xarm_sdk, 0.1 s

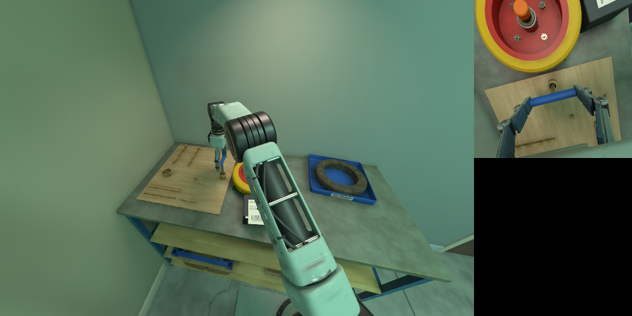R 584 345 1040, 1 0 -100, -100 0 -1, 98. Base. Camera 3 151 1593, 74 14 -65, 19 -98 0
arm.set_servo_cartesian([584.0, 344.9, 1040.3, -179.7, -0.1, -90.2])
arm.set_gripper_position(606)
base.move(0.0, 0.0, 0.0)

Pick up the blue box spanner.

arm.set_servo_cartesian([584.0, 344.0, 1073.7, -179.6, -0.1, -88.2])
arm.set_gripper_position(550)
base.move(0.1, 0.0, 0.0)
